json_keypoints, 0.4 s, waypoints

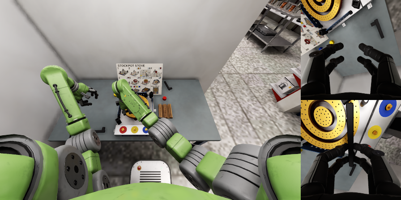R 470 171 181, -1 6 -100, -95 -31 -1, 5, tips 18 -10 146, 18 11 146, -18 11 146, -18 -10 146. L 487 379 306, 22 -6 -97, -81 54 -22, 34, tips 18 25 146, 18 -25 146, -18 -25 146, -18 25 146. Base. Head 0 55. Camera 106 2 844, 57 0 -82, 0 -100 0
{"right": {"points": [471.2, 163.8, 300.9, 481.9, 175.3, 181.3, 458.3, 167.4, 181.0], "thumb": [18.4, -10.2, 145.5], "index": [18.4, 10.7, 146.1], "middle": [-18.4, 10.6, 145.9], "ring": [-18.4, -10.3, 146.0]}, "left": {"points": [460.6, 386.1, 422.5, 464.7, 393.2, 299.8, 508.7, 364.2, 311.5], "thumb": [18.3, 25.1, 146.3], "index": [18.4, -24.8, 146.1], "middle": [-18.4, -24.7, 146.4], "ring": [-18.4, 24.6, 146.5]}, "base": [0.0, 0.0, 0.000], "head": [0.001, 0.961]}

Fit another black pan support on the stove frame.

{"right": {"points": [455.4, 243.1, 278.7, 462.3, 250.8, 158.7, 448.0, 236.8, 158.7], "thumb": [18.4, 18.8, 127.5], "index": [18.4, -30.6, 114.8], "middle": [-18.4, -31.2, 115.2], "ring": [-18.4, 30.6, 115.1]}, "left": {"points": [428.0, 433.5, 440.3, 439.9, 473.3, 324.5, 470.5, 428.7, 325.0], "thumb": [18.3, 25.2, 146.3], "index": [18.4, -25.1, 146.1], "middle": [-18.4, -24.6, 146.0], "ring": [-18.4, 24.1, 145.7]}}
